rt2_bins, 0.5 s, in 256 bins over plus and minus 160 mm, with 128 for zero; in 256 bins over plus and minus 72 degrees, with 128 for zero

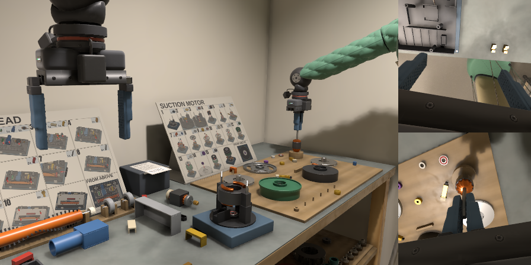R 842 -641 961, 0 0 -100, 1 -100 0, 7. L 456 406 1107, 0 0 -100, 0 -100 0, 110. Base. Camera -29 580 1204, 77 -61 -18, -62 -79 1

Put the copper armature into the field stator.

0 116 153 179 128 128 128 255 128 127 128 128 128 128 0 128 128 128
